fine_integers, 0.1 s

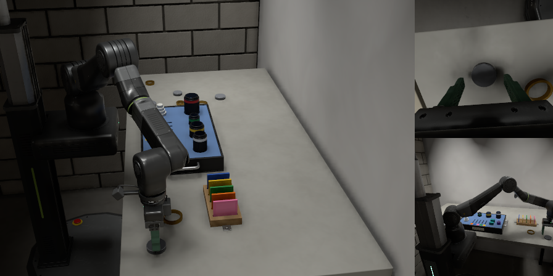R 296 -676 42, 0 0 -100, 0 100 0, 73. Base. Camera 314 -1698 903, 11 87 -49, 99 -13 -1
29560,-67563,4189,-63,-31374,-29,7329,0,0,0

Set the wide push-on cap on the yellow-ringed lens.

29498,-67513,2370,-63,-31379,-14,7329,1,-14,-1
